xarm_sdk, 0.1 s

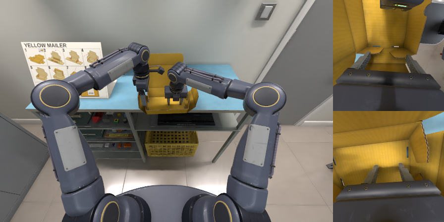R 567 -47 16, 19 1 -98, 2 -100 0, 56. L 553 108 80, -1 0 -100, -100 1 1, 98. Base. Head 0 49. Camera 50 0 535, 66 0 -75, 0 -100 0
right.set_servo_cartesian([566.9, -47.0, 16.3, -179.9, -10.7, 1.3])
right.set_gripper_position(431)
left.set_servo_cartesian([552.7, 108.0, 79.8, 179.2, -0.2, -90.6])
left.set_gripper_position(754)
base.move(0.0, 0.0, 0.0)
head.move(-0.1, 48.7)

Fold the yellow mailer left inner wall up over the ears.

right.set_servo_cartesian([565.8, -47.1, 8.6, -179.9, -10.2, 1.6])
left.set_servo_cartesian([553.6, 108.4, 73.9, 178.9, -0.1, -90.5])
left.set_gripper_position(664)
base.move(0.1, 0.0, 0.0)
head.move(-0.2, 48.7)
